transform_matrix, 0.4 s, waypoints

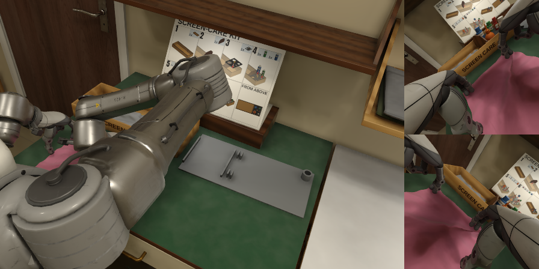R 518 58 37, 2 0 -100, 99 16 2, 72, tips 11 7 134, 25 95 136, 7 94 135, -11 44 71. L 517 244 36, 2 -1 -100, -99 16 -2, 71, tips 11 -7 134, 26 -94 135, 7 -94 135, -11 -43 71. Base. Camera -63 -428 800, 72 24 -65, 39 -92 9
right matrix: -0.158 0.987 0.017 0.518 0.987 0.158 -0.001 0.058 -0.003 0.017 -1.000 0.037; gripper: 0.072; thumb: 0.011 0.007 0.134; index: 0.025 0.095 0.136; middle: 0.007 0.094 0.135; ring: -0.011 0.044 0.071
left matrix: -0.163 -0.986 0.020 0.517 -0.987 0.163 -0.006 0.244 0.002 -0.020 -1.000 0.036; gripper: 0.071; thumb: 0.011 -0.007 0.134; index: 0.026 -0.094 0.135; middle: 0.007 -0.094 0.135; ring: -0.011 -0.043 0.071
base: 0.000 0.000 0.000

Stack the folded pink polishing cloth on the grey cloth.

right matrix: -0.159 0.987 0.010 0.525 0.987 0.159 -0.002 0.058 -0.004 0.009 -1.000 0.023; gripper: 0.067; thumb: 0.012 0.008 0.134; index: 0.025 0.093 0.136; middle: 0.007 0.092 0.135; ring: -0.011 0.043 0.072
left matrix: -0.162 -0.987 0.017 0.524 -0.987 0.162 -0.007 0.243 0.004 -0.017 -1.000 0.023; gripper: 0.066; thumb: 0.012 -0.010 0.134; index: 0.026 -0.091 0.135; middle: 0.007 -0.092 0.135; ring: -0.011 -0.043 0.072
